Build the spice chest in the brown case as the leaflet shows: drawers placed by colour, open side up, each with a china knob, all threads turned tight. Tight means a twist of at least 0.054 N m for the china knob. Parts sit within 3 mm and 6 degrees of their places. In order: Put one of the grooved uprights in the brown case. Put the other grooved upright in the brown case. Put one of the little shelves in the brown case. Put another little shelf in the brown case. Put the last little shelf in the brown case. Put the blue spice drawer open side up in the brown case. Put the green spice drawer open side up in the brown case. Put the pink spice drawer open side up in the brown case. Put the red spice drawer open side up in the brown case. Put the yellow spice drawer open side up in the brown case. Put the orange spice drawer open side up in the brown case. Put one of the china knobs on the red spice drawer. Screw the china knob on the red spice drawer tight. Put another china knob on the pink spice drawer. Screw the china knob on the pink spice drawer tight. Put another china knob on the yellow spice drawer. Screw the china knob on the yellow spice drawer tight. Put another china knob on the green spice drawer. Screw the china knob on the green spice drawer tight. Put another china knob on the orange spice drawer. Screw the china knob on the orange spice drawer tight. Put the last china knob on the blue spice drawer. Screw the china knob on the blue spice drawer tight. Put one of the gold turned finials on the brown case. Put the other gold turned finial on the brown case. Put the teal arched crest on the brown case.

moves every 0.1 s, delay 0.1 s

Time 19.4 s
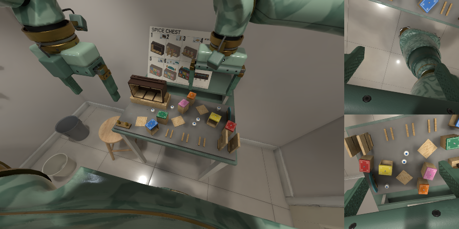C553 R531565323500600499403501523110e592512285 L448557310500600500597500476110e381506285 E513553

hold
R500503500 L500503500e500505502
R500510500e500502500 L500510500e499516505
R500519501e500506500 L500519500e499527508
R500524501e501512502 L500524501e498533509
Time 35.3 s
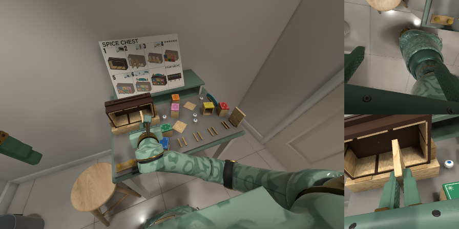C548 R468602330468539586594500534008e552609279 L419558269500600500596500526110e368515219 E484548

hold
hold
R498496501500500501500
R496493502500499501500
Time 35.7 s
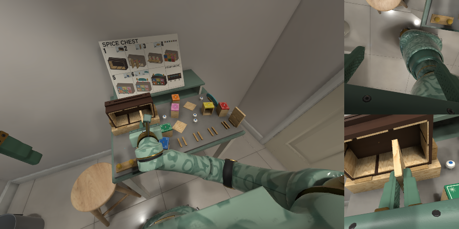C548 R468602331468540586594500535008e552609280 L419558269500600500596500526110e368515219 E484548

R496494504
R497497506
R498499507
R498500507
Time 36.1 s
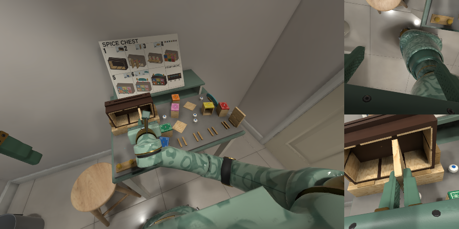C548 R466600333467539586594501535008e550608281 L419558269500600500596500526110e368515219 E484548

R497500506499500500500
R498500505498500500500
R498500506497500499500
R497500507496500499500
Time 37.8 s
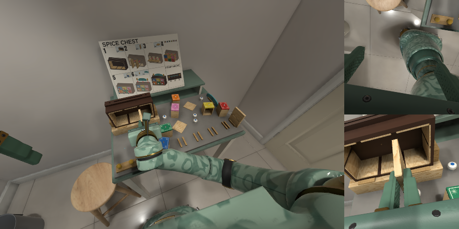C548 R467600331467540586594501535008e551609280 L419558269500600500596500526110e368515219 E484548

R499499503
R498500506
R497500508
R496500508
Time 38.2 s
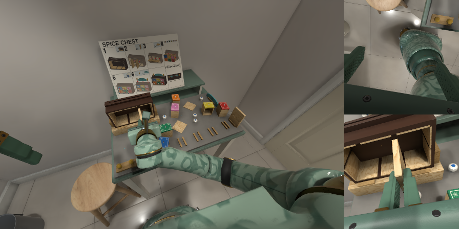C548 R466600333467540586594501535008e550608281 L419558269500600500596500526110e368515219 E484548

R497500507499500499500
R498501507
R498499507497500499500
R498498506495500498500
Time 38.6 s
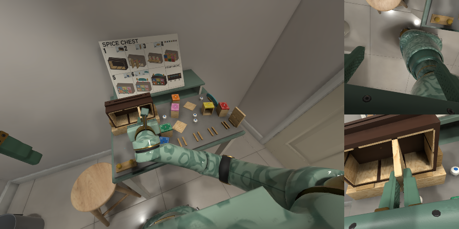C548 R465601336468541585594501535008e549607282 L419558269500600500596500526110e368515219 E484548

R499498503
R500499501499500500500
hold
hold
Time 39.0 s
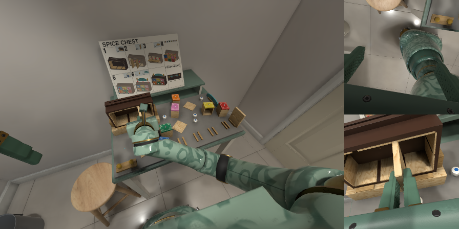C548 R464600337468545583594501535008e547606283 L419558269500600500596500526110e368515219 E484548

R497498507499500499500
R494497515497500499500
R492498520
R492499522
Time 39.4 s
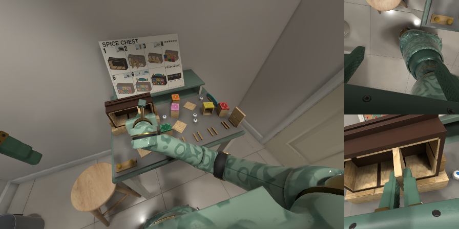C548 R463600342469548582594501535008e545605285 L419558269500600500596500526110e368515219 E484548

R492499521
R493499519
R495499514
R497499509
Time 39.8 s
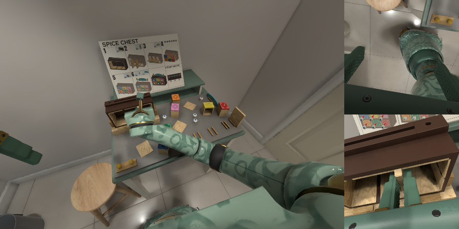C548 R459600350468548582594501535008e543601290 L419558269500600500596500526110e368515219 E484548

hold
R500499500500500500514
hold
hold
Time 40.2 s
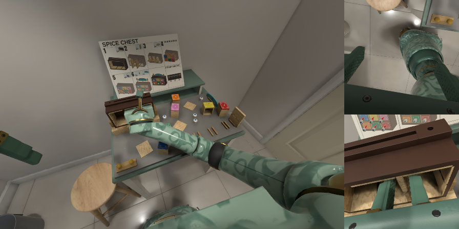C548 R459600352468548582593501536022e542600292 L419558269500600500596500526110e368515219 E484548

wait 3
R506500487
R512500476
R519499479
R527498490499500499510
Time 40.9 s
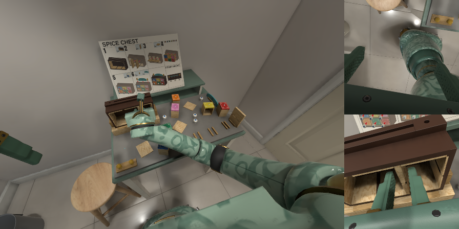C548 R461600347468548582593501536022e544602289 L419558269500600500596500526110e368515219 E484548

R544499502497500499500
R559499508496501498500
R568498511495501498500
R569498511494501498500
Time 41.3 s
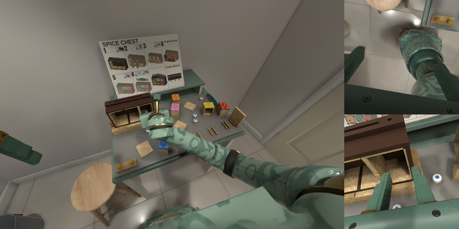C548 R479599346469551580593501536032e558606286 L419558269500600500596500526110e368515219 E484548

R570498511494500497500
R570498509495500497500
R572498507495501497500
R572498505495501498500
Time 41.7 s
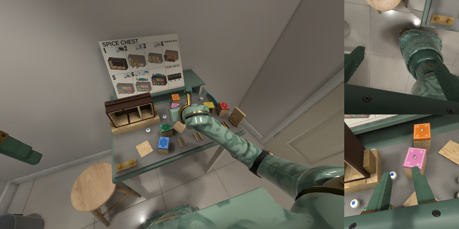C548 R507599350471558576593501536032e583602285 L419558269500600500596500526110e368515219 E484548

R572498502495501498500e568465481
R571499500495500498500e566458475
R569500497496500498500e564449469
R566499495e557442464
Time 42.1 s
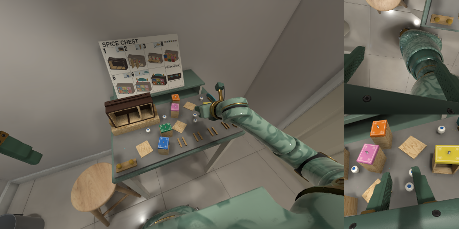C548 R537599351473564572594501535032e611588277 L419558269500600500596500526110e368515219 E484548

R557499492499500499500e541453461
R549500491499500499500e524474459
R548502490e512493454
R554504486e503506444
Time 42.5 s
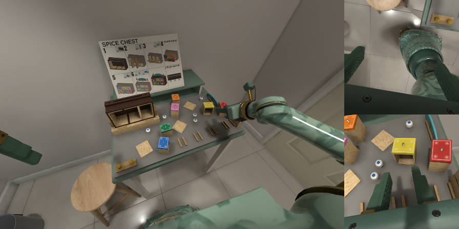C548 R562599348473566570594501535032e630569260 L419558269500600500596500526110e368515219 E484548

R559506481e497509440
R555509479e494506446
R545512481e493504457
R528515490
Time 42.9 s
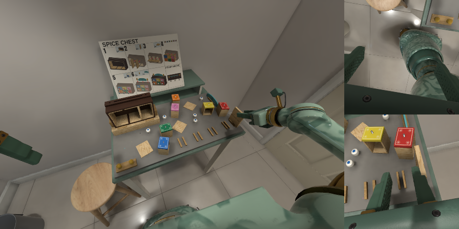C548 R582600342473566570594501535032e629571237 L419558269500600500596500526110e368515219 E484548

R514517498
R506512501
R502505500
hold
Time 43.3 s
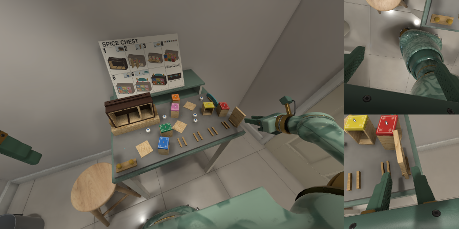C548 R592606338474566570594500535032e628572231 L419558268500600500596500526110e368515219 E484548

hold
hold
hold
R498508508
R495515516499499500500
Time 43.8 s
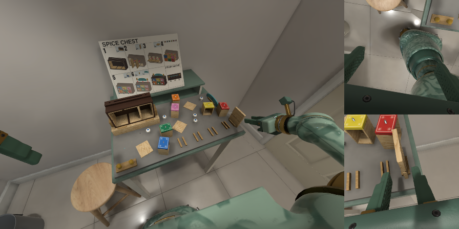C548 R592607338474566570594500535032e628572231 L419558269500600500596500526110e368515219 E484548

R494517518
R495514515
R495512512
R495510511
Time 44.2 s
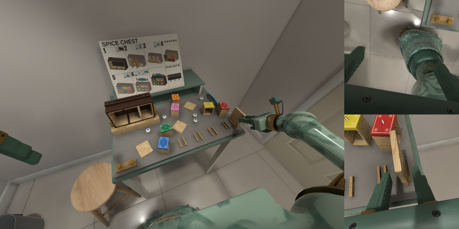C548 R590613345473567569594501535032e628574239 L419558268500600500596500526110e368515219 E484548

R498507507
hold
hold
R499499499500500500468
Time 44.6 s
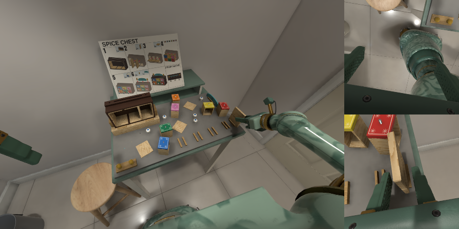C548 R589616348474567569594500535032e628575242 L419558268500600500596500526110e368515219 E484548

hold
hold
hold
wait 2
Re493512497
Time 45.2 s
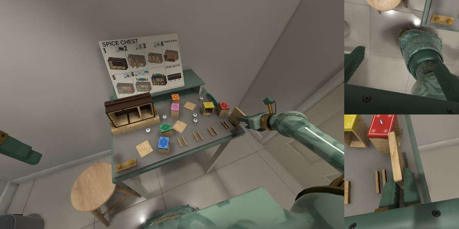C548 R589616348474567569594500535008e628575242 L419558269500600500596500526110e368515219 E484548

R501500499e483528493
Re475537493
Re471538496
Re467538498
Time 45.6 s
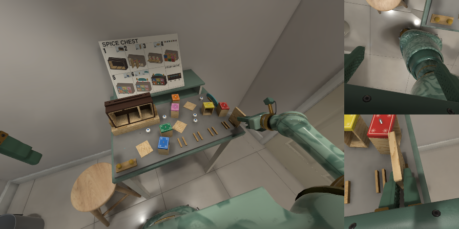C548 R589616348473567569594500535008e622584240 L419558269500600500596500526110e368515219 E484548

Re465536501
R499496500e475524504
R499485500
R498469501
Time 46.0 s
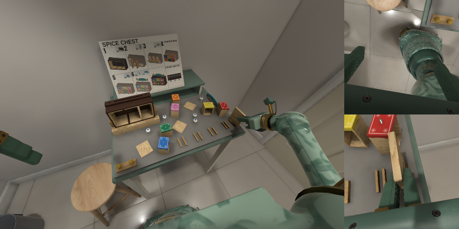C548 R589616348473567569593500536008e609598241 L419558269500600500596500526110e368515219 E484548

R494455502
R487446505e524475525
R475444509500500501500e523471535
R463447511e522466544
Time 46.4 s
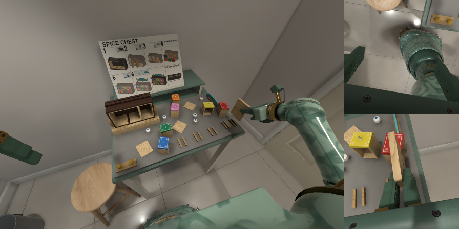C548 R586599349474567569594500535008e617591247 L419558269500600500596500526110e368515219 E484548

R451455511e519461550
R445466509e509465552
R444477506e499471550
R444485504e490479548
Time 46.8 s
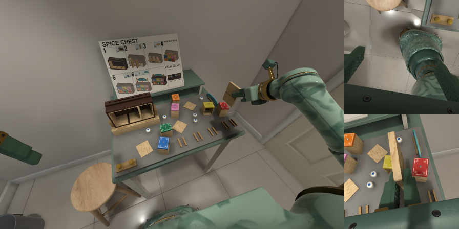C548 R567580354474568569594500535008e625575268 L419558269500600500596501526110e368515219 E484548

R441492500e474498550
R436497497e457518550
R431502493e445525548
R431505489e439524541
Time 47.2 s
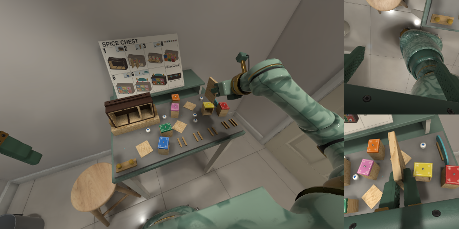C548 R543576354474568569594501535008e614573289 L419558268500600500596501526110e368515219 E484548

R433509485e437523531
R436512483501500500500e438521522
R437515479502500501500e439521513
R438517477502500501500e441522504
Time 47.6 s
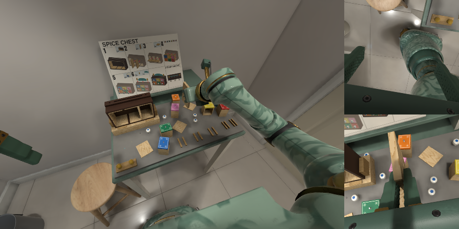C548 R514580349474567569594500535008e588583303 L419558269500600500596501526110e368515219 E484548

R440518475503499501500e444520497
R441520473503499502500e446521490
R443521471503500502500e450519485
R445522470503500502500e454513485
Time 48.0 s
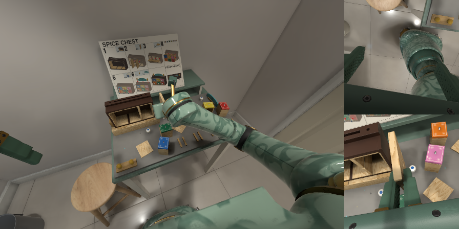C548 R488588339473564572594500535008e564592303 L419558269500600500596501526110e368515219 E484548

R446523470503499501500
R448524472502499501500
R454521479
R460519487
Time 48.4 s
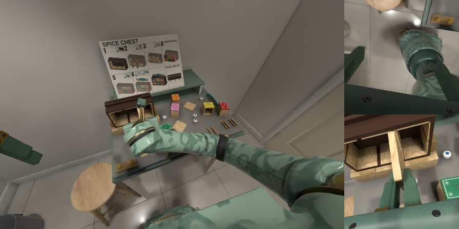C548 R465597327472560575594500535008e544596297 L419558269500600500596500526110e368515219 E484548

R471513500
R481508509
R491504509
R498501505
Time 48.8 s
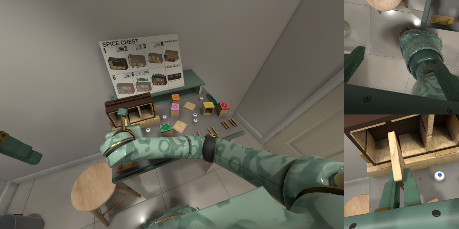C548 R451603325472560575594500535008e534593296 L419558269500600500596500526110e368515219 E484548

hold
hold
hold
hold
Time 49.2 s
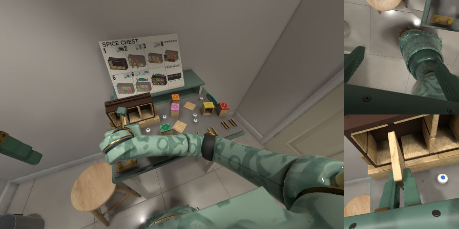C548 R450603326471560574594501535008e534593297 L419558269500600500596500526110e368515219 E484548

R501500502
R500500504
R499500506
R497500507
R497500507
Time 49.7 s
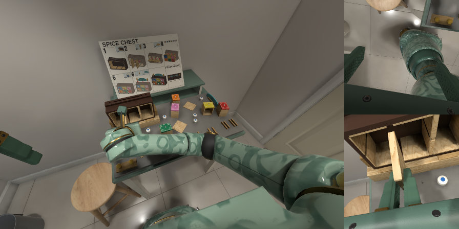C548 R450603328472561574594501535008e534592298 L419558269500600500596500526110e368515219 E484548

R498501506499499500500
R499500506497500499500
R498498505495500498500
hold
